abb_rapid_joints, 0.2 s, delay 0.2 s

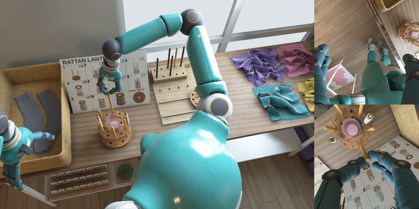R joints 121 63 -94 108 112 -70 44, 450 -105 301, 10 16 -98, 92 36 15, 5, tips 0 -9 145, 12 10 148, -12 17 147. L joints 128 87 -70 107 -51 115 -15, 327 273 496, 0 -1 -100, 27 -96 1, 126, tips 0 75 145, 12 -74 147, -12 -74 147. Torso joints 471. Base. Camera -57 245 1162, 30 -42 -85, -78 -63 4
T_ROB_R: MoveAbsJ [120.9,63.4,-93.8,108.4,112.2,-69.7,44.0], vmax, fine, tool0;
T_ROB_R: g_MoveTo 5.4;
T_ROB_R: Set_thumb [0.0,-9.0,145.2];
T_ROB_R: Set_index [11.5,10.1,147.6];
T_ROB_R: Set_middle [-11.5,16.9,146.7];
T_ROB_L: MoveAbsJ [128.2,87.1,-69.9,107.3,-50.7,114.8,-15.5], vmax, fine, tool0;
T_ROB_L: g_MoveTo 126.1;
T_ROB_L: Set_thumb [0.0,75.1,145.4];
T_ROB_L: Set_index [11.5,-74.1,146.5];
T_ROB_L: Set_middle [-11.5,-74.1,146.5];
Set_torso [471.1];
Set_base [0.0,0.0,0.0];

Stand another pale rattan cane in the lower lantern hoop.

T_ROB_R: MoveAbsJ [116.7,61.9,-97.5,110.9,106.2,-63.2,46.5], vmax, fine, tool0;
T_ROB_R: g_MoveTo 0.0;
T_ROB_R: Set_thumb [0.0,-3.4,143.0];
T_ROB_R: Set_index [11.5,2.0,144.6];
T_ROB_R: Set_middle [-11.5,16.8,146.8];
T_ROB_L: MoveAbsJ [128.4,87.1,-69.9,107.3,-50.7,114.9,-15.4], vmax, fine, tool0;
